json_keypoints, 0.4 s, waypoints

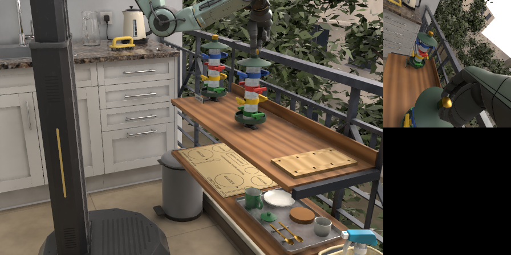R 615 -79 308, 0 0 -100, 48 87 0, 21, tips 19 36 148, 31 75 150, 8 76 149, -13 49 76. Base. Camera 78 -1511 570, 19 91 -36, 98 -20 1
{"arm": {"points": [614.8, -78.8, 427.8, 604.7, -96.6, 307.8, 624.4, -61.0, 307.8], "thumb": [19.2, 35.7, 148.4], "index": [30.5, 74.7, 149.7], "middle": [7.8, 76.3, 149.1], "ring": [-13.5, 48.8, 75.6]}, "base": [0.0, 0.0, 0.000]}

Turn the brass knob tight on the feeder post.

{"arm": {"points": [615.7, -78.1, 428.3, 604.2, -84.4, 308.4, 626.0, -72.0, 308.3], "thumb": [21.3, 53.7, 142.9], "index": [29.7, 64.8, 146.8], "middle": [7.8, 68.5, 146.1], "ring": [-13.5, 49.8, 70.6]}}
